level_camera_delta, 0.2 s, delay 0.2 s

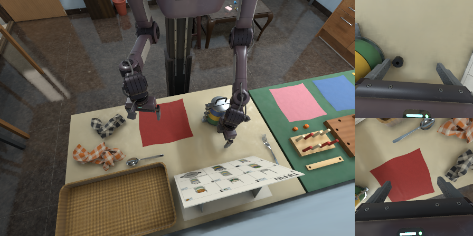R -139 640 386, 0 100 0, -100 0 9, 110. L 247 821 372, -1 100 0, 19 0 -98, 110. Base. Camera 844, 1 86 51, 100 -1 0

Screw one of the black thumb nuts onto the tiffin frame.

R500500500 L499508500500500500460 B500500500
